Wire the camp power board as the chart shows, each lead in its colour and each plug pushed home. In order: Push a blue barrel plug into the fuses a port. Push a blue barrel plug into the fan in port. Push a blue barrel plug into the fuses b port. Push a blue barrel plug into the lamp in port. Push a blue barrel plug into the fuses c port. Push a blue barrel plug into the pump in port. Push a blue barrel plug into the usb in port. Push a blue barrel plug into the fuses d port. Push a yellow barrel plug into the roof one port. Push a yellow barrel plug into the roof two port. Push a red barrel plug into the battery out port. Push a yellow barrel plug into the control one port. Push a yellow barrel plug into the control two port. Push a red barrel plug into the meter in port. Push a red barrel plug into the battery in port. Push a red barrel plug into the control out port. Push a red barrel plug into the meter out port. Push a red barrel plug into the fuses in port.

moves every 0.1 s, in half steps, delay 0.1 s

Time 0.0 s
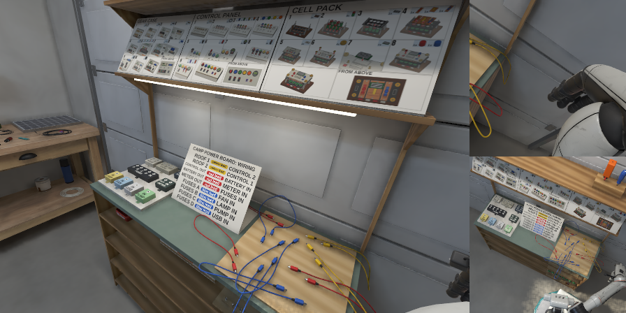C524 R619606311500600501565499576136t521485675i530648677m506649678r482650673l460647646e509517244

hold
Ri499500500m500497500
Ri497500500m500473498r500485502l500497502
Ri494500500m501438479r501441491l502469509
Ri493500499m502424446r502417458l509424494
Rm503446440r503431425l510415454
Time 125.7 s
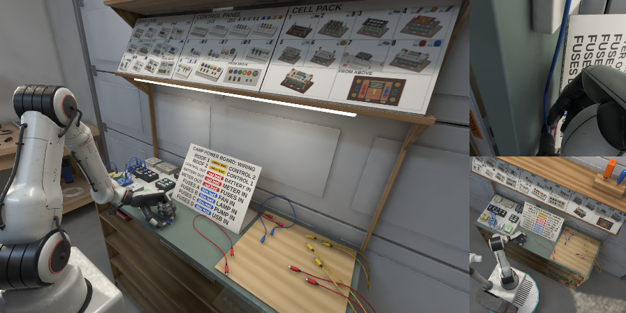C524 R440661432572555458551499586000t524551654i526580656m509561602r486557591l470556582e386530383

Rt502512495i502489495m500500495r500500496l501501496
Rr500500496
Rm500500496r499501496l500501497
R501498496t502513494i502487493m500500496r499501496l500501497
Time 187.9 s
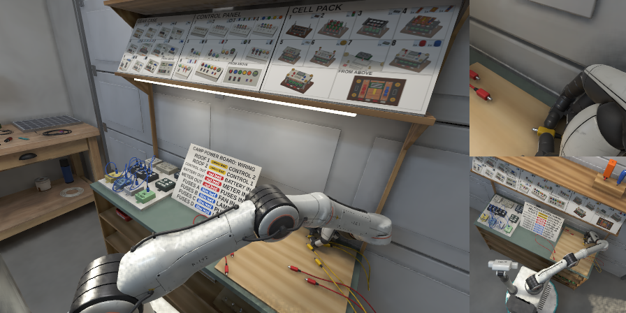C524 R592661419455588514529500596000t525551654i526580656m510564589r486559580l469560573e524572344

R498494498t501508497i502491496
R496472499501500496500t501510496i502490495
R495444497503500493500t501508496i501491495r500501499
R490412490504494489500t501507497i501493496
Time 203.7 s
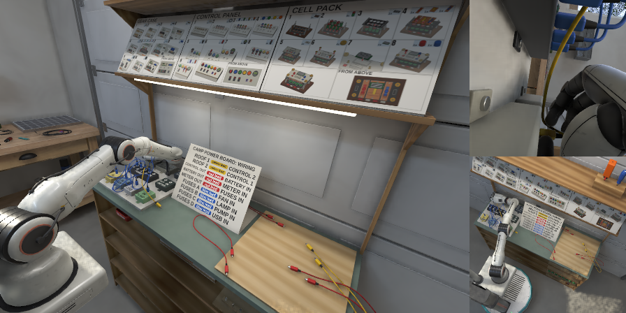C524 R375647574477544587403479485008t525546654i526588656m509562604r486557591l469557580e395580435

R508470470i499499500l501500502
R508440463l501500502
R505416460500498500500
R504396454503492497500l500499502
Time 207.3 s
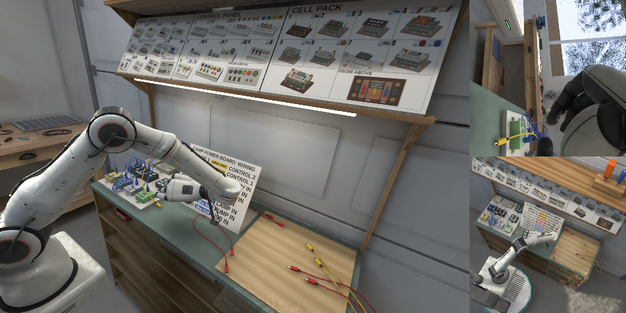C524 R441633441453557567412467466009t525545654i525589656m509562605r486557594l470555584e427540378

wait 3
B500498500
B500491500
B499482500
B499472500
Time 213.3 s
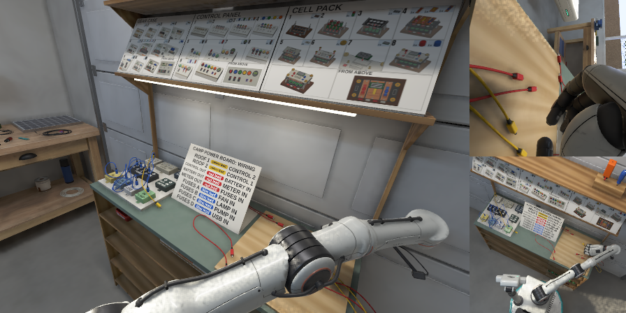C524 R589643388480573566404500471009t525545654i525589656m509562605r486557594l470555584e536582323

R491544504521500503500
R492546502517500502500
R494544501513500501500
R496540501507500503500
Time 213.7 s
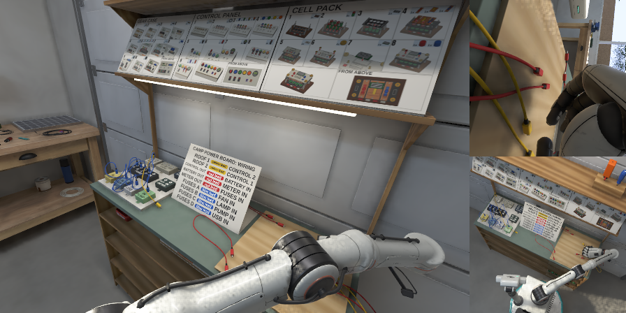C524 R587652389477561576405501470009t525545654i525589656m509562605r486557594l470555584e538584321

R498528500
R498514500
hold
hold
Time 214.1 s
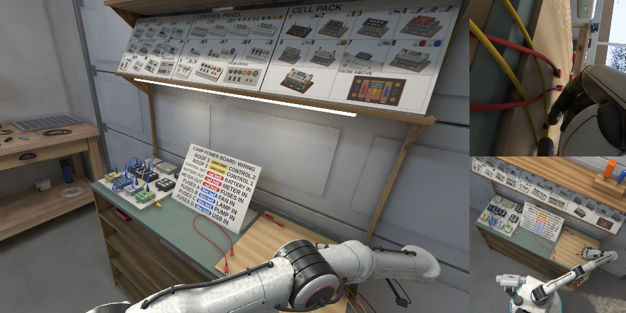C524 R587659390476558578405501470009t523545654i525589656m509562605r486557594l470555584e539589321

R496500501498500500500
Rt502499501
hold
Rt501501501i500497500
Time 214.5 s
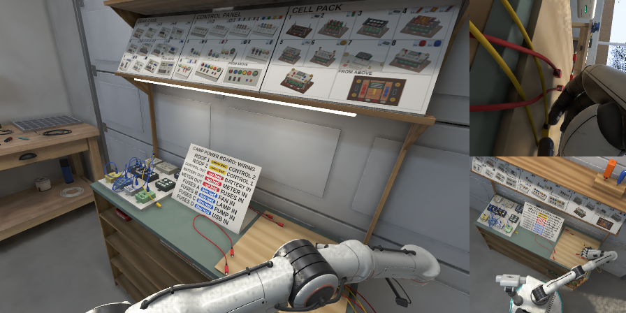C524 R587659390476559577405501470009t523545654i525589656m509562605r486557594l470555584e539589321

Rt501504501i500495500
hold
Ri500495500
Rt502503500i501495500
Ri501495500
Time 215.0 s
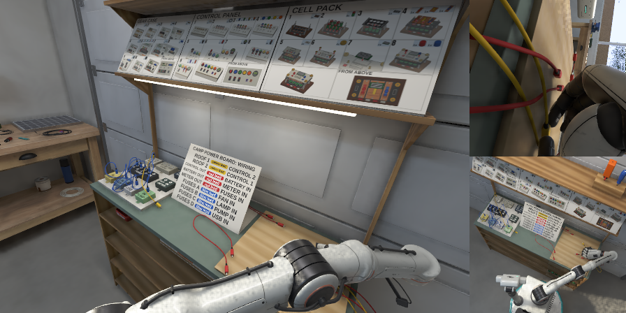C524 R587659390476559577405501470004t523548655i525585657m509562605r486557594l470555584e539589321

Rt502504500i501495500
Rt501504500i500495500
Rt501500500i500499500
Rt502505497i501495497m500500499r500500498l500500499
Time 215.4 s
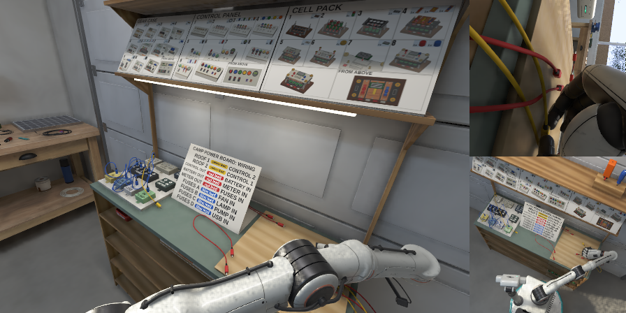C524 R587659390476559577405501470000t523549655i526580657m509562605r486557594l470555584e539589321

Rt503510495i502490494m500500495r500500496l501500496
Rt503514494i503486493r500500496
Ri502488494m500500495r500500496l501501496
Rm500500496r500500496l501501496
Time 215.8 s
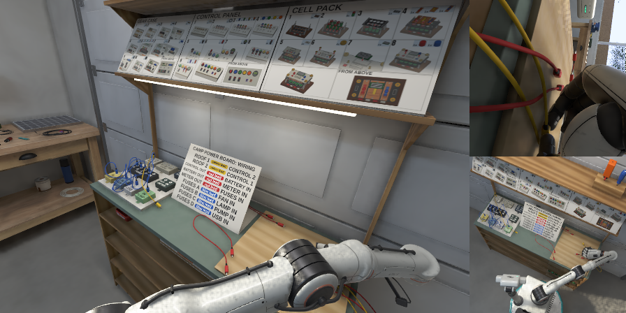C524 R587659390476558577405501470000t523551654i527578656m509562601r486557591l470556581e539589321

Rm500500496r500501496
Rm500500496r500501496l500501497
Rm500500496r500501496l500501497
R496498499m500500496r500501496l500501497
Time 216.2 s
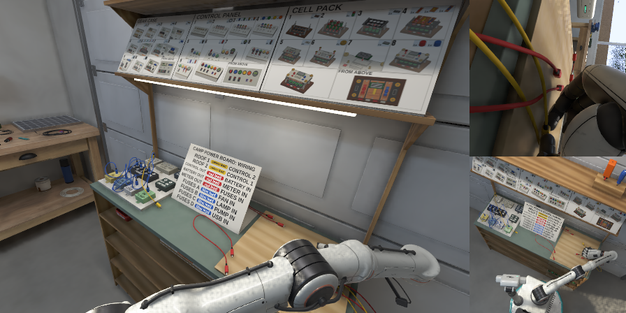C524 R587659390476559577405501470000t523551654i526578657m509562596r486557586l470557577e539589321

R496480499m500500496r500501496l500501497
R493458497500502498500
R486436491492506502500t503512495m500501497r499502498l500501498
R478424485481512506500t503510496i502490495m500502498l500501499
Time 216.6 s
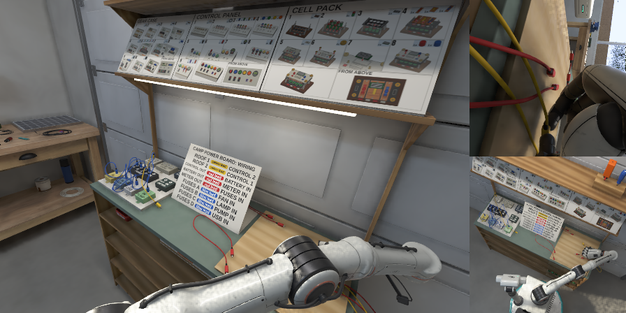C524 R586655390477559578405501470000t523551654i526578657m509562591r486558581l469558573e538585320

R469424481472520513500t503512495i502488494r499502499
R462432478465526516500t502513494i502487493r500502499
R457436473461528517500
R454438472459530518500t503513494
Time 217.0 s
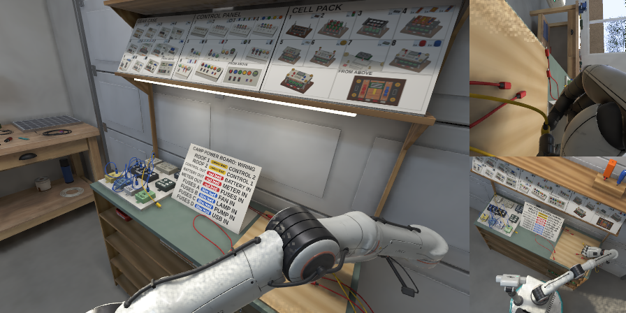C524 R581640385483571568402490486000t523551654i526578657m509564589r486560580l469560572e531565318

R452438470458532516500
R452440468460532513500
R452440468464532512500
R454444472467530510500
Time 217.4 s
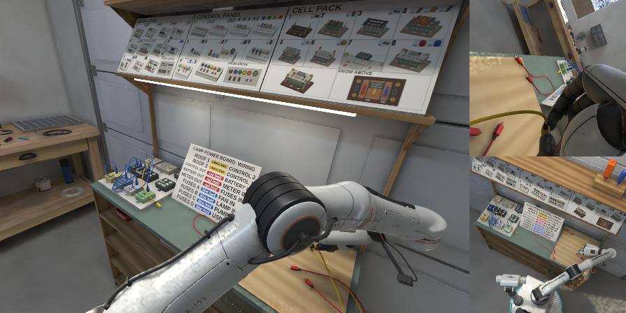C524 R572628377489588547403480516000t523551654i526578657m509564589r486561579l469560572e519546314

R461452474473526506500
R469462481479522505500
R483478488489512505500
R493492496
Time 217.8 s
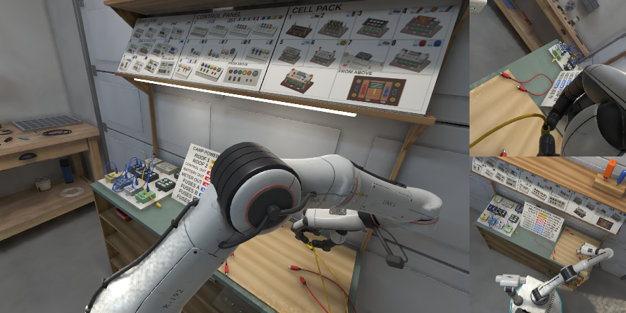C524 R564619371493595529410481540000t523551654i526578657m509564589r486561579l469560572e507535311

hold
Rt502509496i502491495
Rt502506498i501494497
B500503500
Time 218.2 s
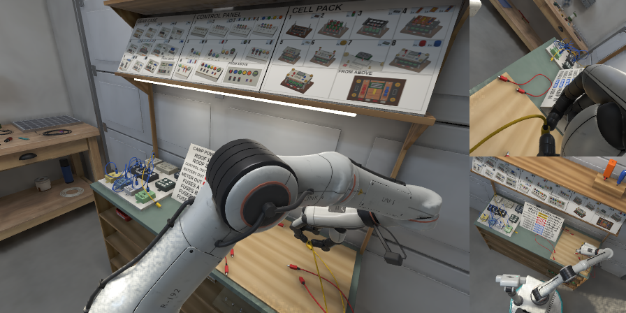C524 R563618371492596528411480541000t523551654i526578657m509564589r486561579l469560572e507534310

B500509500
B501515500
R496498501498500499500 B501521500
B501528500
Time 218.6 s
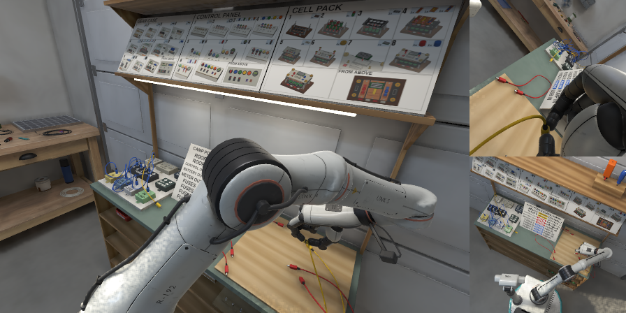C524 R561618372492596528411480541000t524551655i526578657m509564589r486561579l469560572e504534312

B501534500
B501538499
B502544499
B502549500
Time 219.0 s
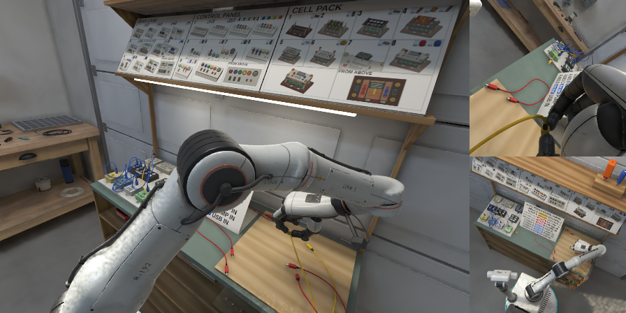C524 R549618381492596527411481541000t524550655i526578657m509564589r486561579l469560572e492534321

B502553500
B502557500
Rt501507497 B502561499
Rt501506498 B502564499
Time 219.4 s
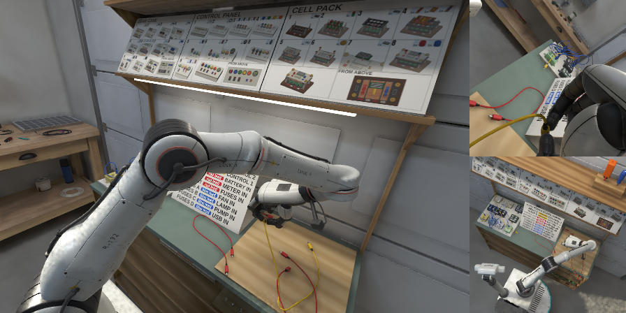C524 R531618394492596528411481542000t524550655i526578657m509564589r486561579l469560572e474534334

B502567500
B502570500
B503572499
B503572499
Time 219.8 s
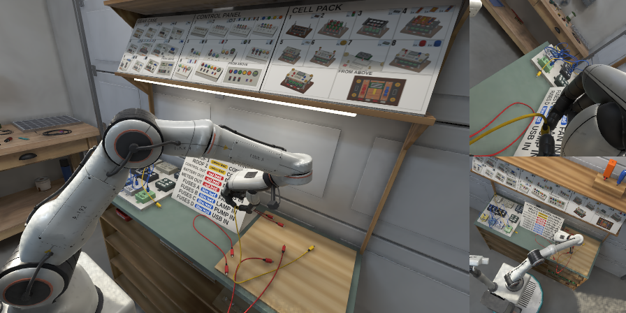C524 R507618411492596527411481542000t523550655i526578657m509564589r486561579l469560572e450534351

R498498499 B502572500
B502572500
B503573500
B503571499
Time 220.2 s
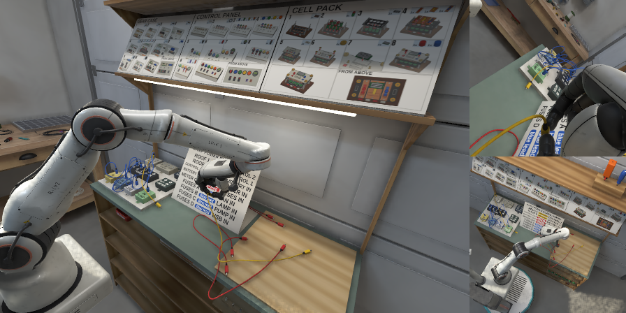C524 R481618429492596527411481542000t523550655i526578657m509564589r486561579l469560572e424534369

B502569499
B502567500
B502565500
B502562499
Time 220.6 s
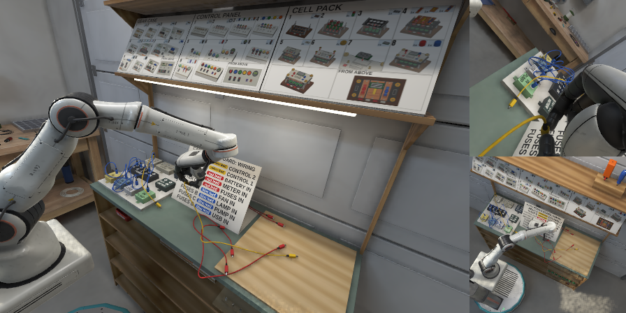C524 R456618447493596527411481542000t523550655i526578657m509564589r486561579l469560572e399534387

B502559499
B502554500
B502550500
B502545500
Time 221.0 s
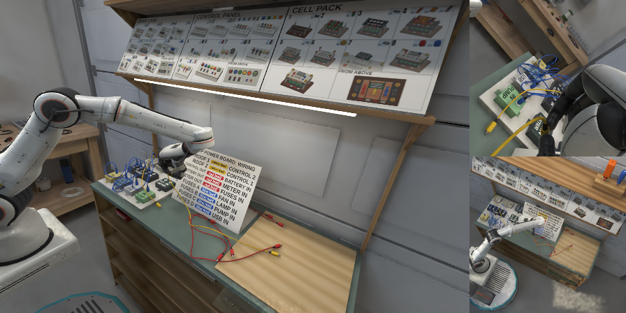C524 R435618462493596527411481542000t523550655i526578657m509564589r486561579l469560572e378534403

B502540500
B501534500
B501529500
B501523500
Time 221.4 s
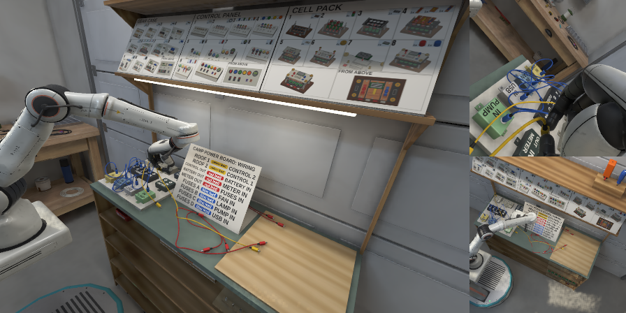C524 R421618473493596527411481542000t523550655i526578657m509564589r486561579l469560572e363534413

B500517499
B500511500
hold
hold
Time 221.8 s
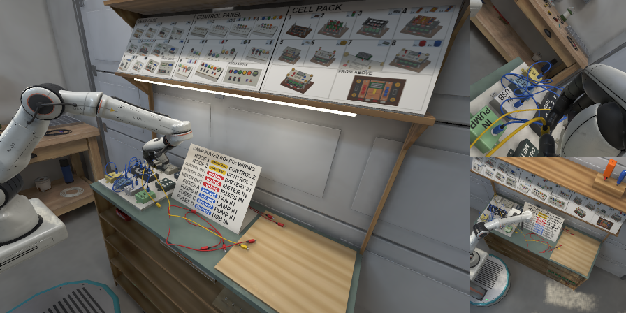C524 R414618477493596527411481542000t523550655i526578657m509564589r486561579l469560572e357534418

hold
hold
hold
hold
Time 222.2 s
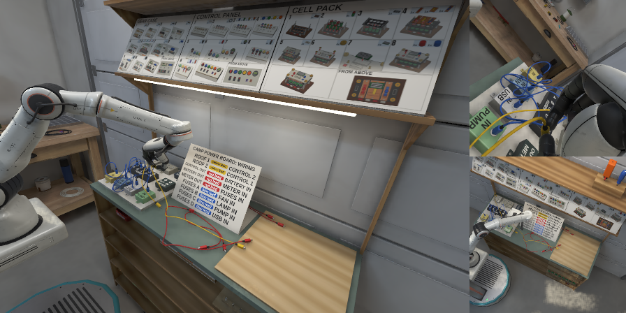C524 R414618478493596527411481542000t523550655i526578657m509564589r486561579l469560572e357534418

hold
hold
hold
hold
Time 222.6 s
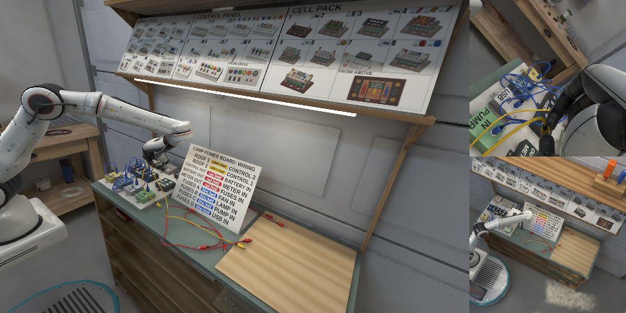C524 R414618478492596527411481542000t523550655i526578657m509564589r486561579l469560572e357534418

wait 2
R486480495501500498500
R472466496t501508497i501493497
R444472507497506503500t501509496i501492496
R420492525491512513500
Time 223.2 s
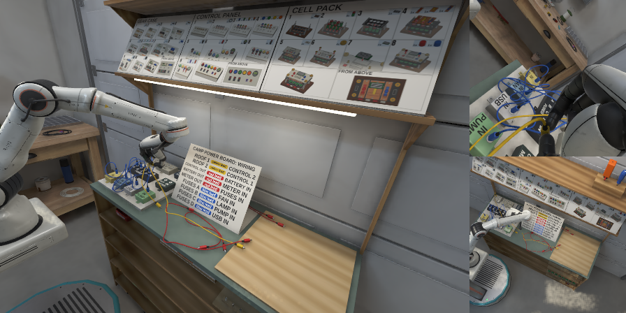C524 R410613477494596528411482543000t523551655i526579657m509564589r486561579l469560572e353531417

R411502542486522520500i502492496
R416504551483534525500t502510496i502490495
R419504558483538525500t502511495i502489494
R420504562483536523500t502513494i502487493
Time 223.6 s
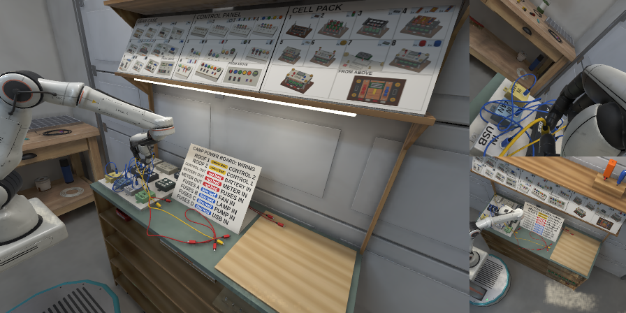C524 R391614486484597519425476562000t523551654i526578657m509564589r486561579l469560572e343526417

R426504569484534520500t503514493i503486492
R435504579484536518500t503516492i503485491
R451502588486536518500
R467502596489536515500
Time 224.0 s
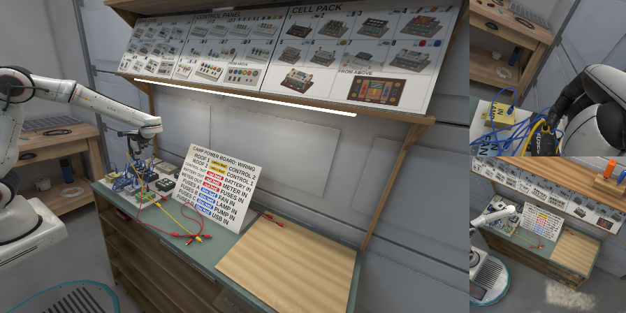C524 R375616502473596510448477582000t522551654i526578657m509564589r486561579l469560572e335523419

R489502599491538514500
R506502601493540514500
R520502600495542514500
R526500599496544511500
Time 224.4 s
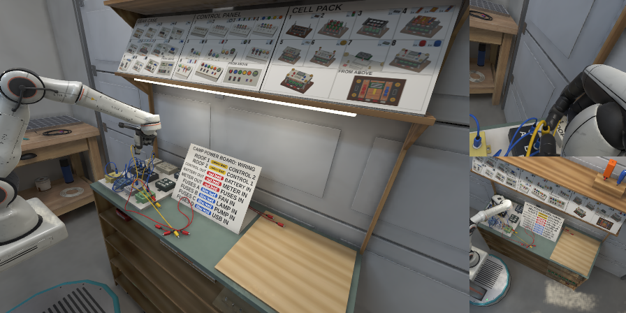C524 R373617524465593510476480595000t522551654i526578657m509564589r486561579l469560572e336525425

R529498596499544513500
R529500596499544513500
R529506596499544515500
R528514592500544516500
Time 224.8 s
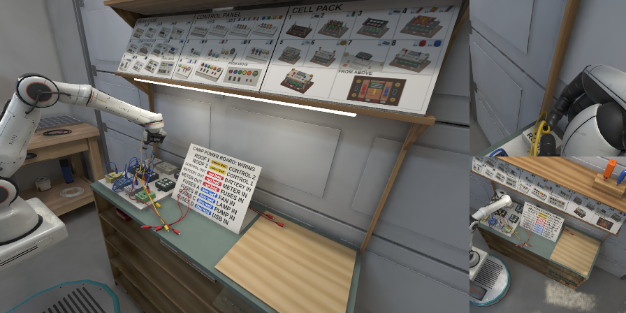C524 R379617546458589518508484598000t522551654i526578657m509564589r486561579l469560572e339529432

R527534586498544517500
R524554576496542517500
R518572557495532515500
R512582534495520512500
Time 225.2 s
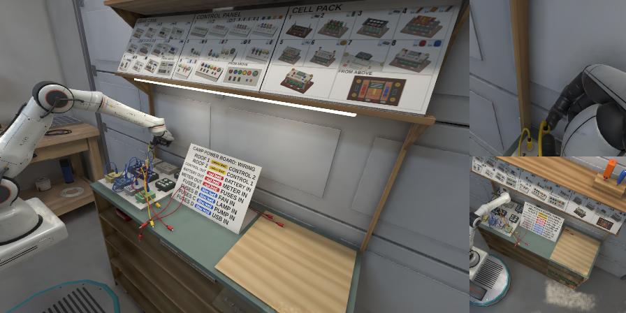C524 R383626564452583527539492592000t522551654i526578657m509564589r486561579l469560572e343535442

R506576515496510507500
R503558505497504505500
R502530501
hold
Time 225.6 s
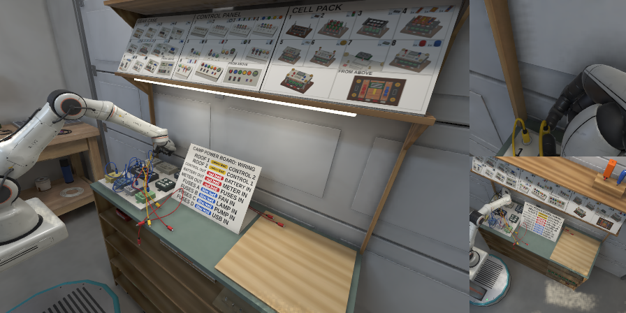C524 R384641567448581526544499590000t522551654i526578657m509564589r486561579l469560572e347543449

R500498498
Rt504514494i503486492
Rt503510496i502490494m500500499r499501499
Rt503507497i501492496
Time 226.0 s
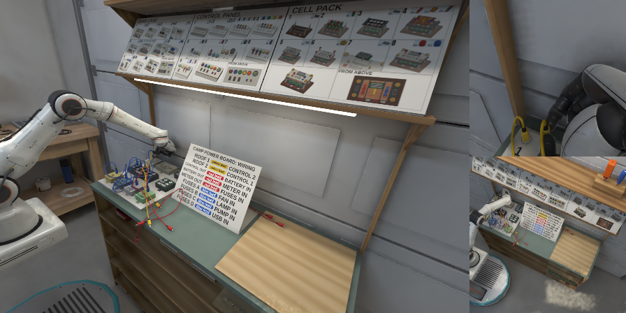C524 R384641567449582527544498590000t522551654i526578657m509564589r486561579l469560572e348543449

hold
R501498498
Rm500500501
hold
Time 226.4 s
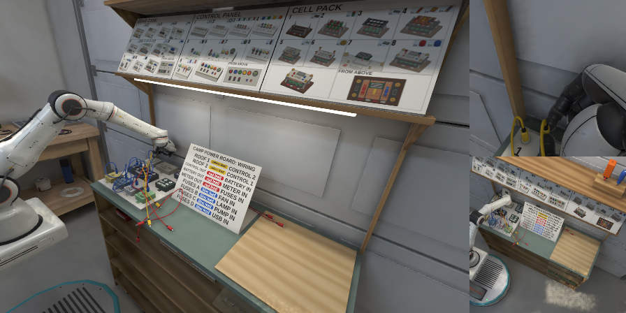C524 R385641567449582527544498590000t523551654i526578657m509564588r485562579l469560572e348543449

hold
hold
hold
hold
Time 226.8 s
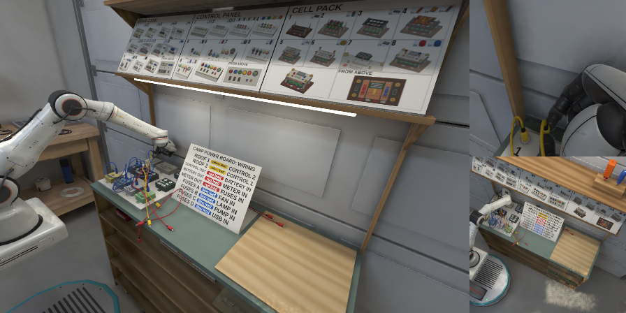C524 R385641567449582527544498590000t523551654i526578657m509564589r485562579l469560572e348543449

hold
R499512496
R499524496
R500526498500502502500t503509496i502491495
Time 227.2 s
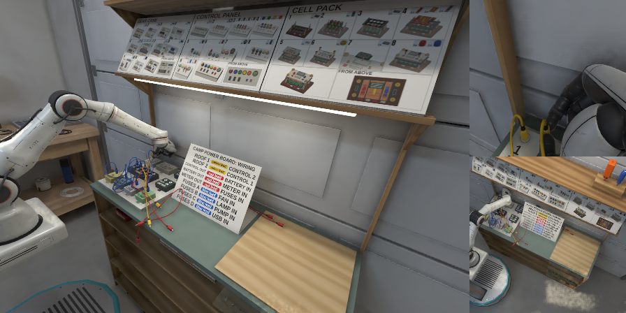C524 R385643567449582527544498590000t523551654i526578657m509564589r485562579l469560572e348544449

R500518498t502508497
R500514498
R500514498i501492496
R498512499
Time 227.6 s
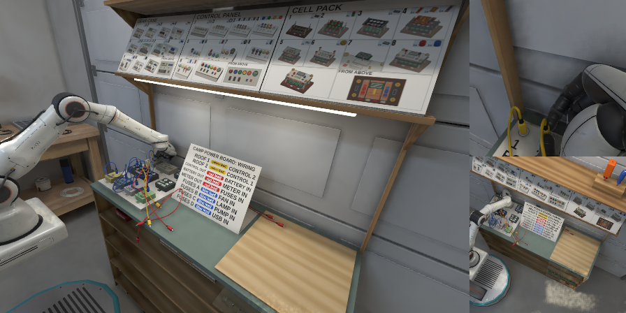C524 R385648567449581527545498589000t523551654i526578657m509564589r485562579l469560572e349545451

R498512499t502509497i501491496
Rt502511496i502490495
R496510499t502513495i502488494
Rt503514494i503487493
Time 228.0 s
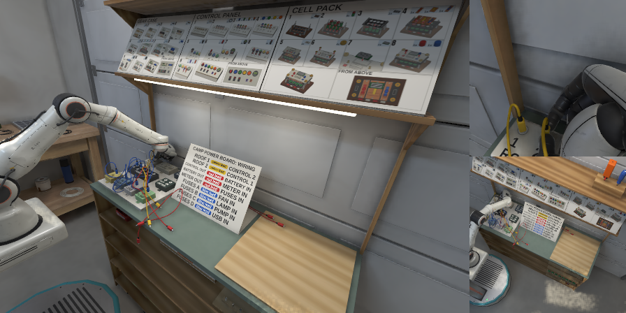C524 R385649567449581528545498589000t523550654i526578657m509564589r485562579l469560572e350546451

Rt503516494i503485492
Rt503518493i503484491
hold
hold
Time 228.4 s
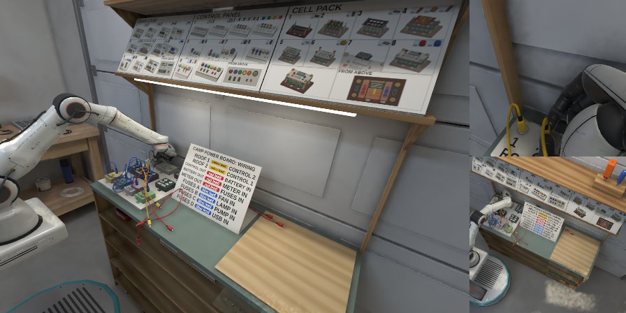C524 R385649567449581528545498589000t523551654i526578657m509564589r485562579l469560572e350546451

R498516499
R498524499
R496526499
R494526499
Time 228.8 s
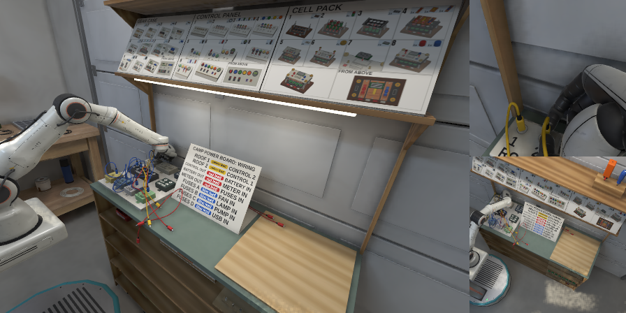C524 R385650567449581528545498589000t524550654i526578656m509564589r485562579l469560572e350547451

R494524499
R494520499
R494512499
R494506499
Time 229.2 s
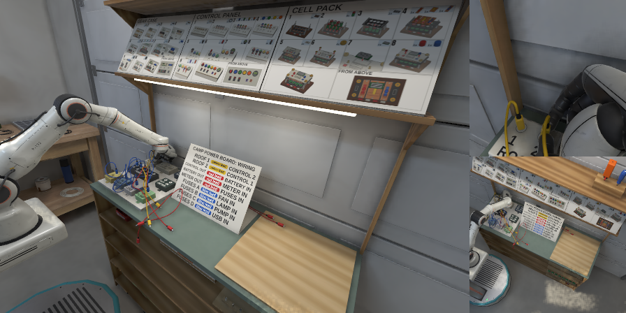C524 R385650567449581528545498589000t525550654i526578656m509564589r485562579l469560572e350547452

R494504499
hold
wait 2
R494502499t502515493i503486492
R494500499t501506497i501494497
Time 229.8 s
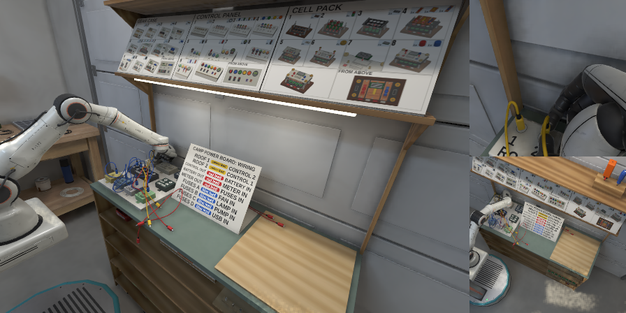C524 R385650567449581528545498589000t524550655i526578657m509564589r485562579l469560572e350547451

Rt500499500i499500500
R494496501i498501500
R492472502t500498500i499502500
R492450502t501498500i500502500
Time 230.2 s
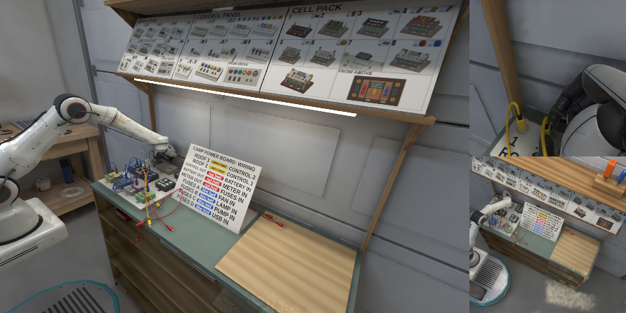C524 R385650567449581528545498589001t524549655i526579657m509564589r485562579l469560572e350546451

R496458501t501496500i500504500
Ri500503500
R500498498500498502500t500498500i499504500m500499505r500498503l501498503
Rt500501500m500499508r500498505l500498505
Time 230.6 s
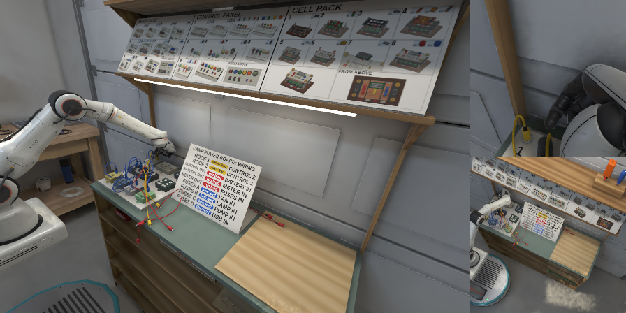C524 R384643568449581527545498589007t524545655i526583657m509564589r485562579l469560572e348544450

Rt500503500m500499508r500497510l501497508
hold
Rt500502500m500500503r500500505l501500504
Rt500505500i501495500m500499508r500499505l501499505
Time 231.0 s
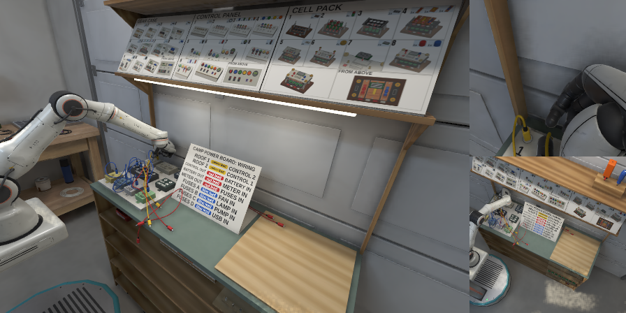C524 R384643568448581527544498590005t524547655i525585657m509562598r485558589l469556580e348544450

Rt500505500
Ri501494500
Rt500498500i500494500
Ri500494500
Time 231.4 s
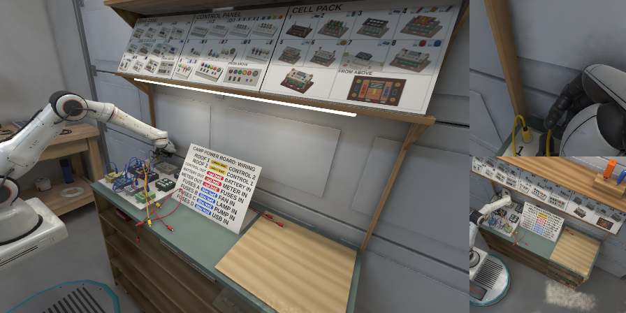C524 R384643568448581527544498590000t524552655i526580657m509561605r486557593l470555585e348544450

Rt500498500i500494499
Ri501494499
Rt500502500i500499499
Rt501506498i501496498m499501499r500500499l500501499
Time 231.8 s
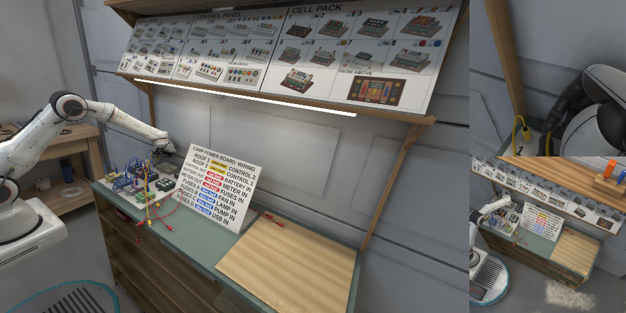C524 R384643568448581527544498590000t524549655i527573657m509561605r486557593l470555585e348544450

Rt501510497i501493496m500500496r500500496l501500496
Rt501507497i501494497m500499495l501501496
Rt501506498m500500495r500500496l501501496
Rt501506498m500500495r500500496l501501496
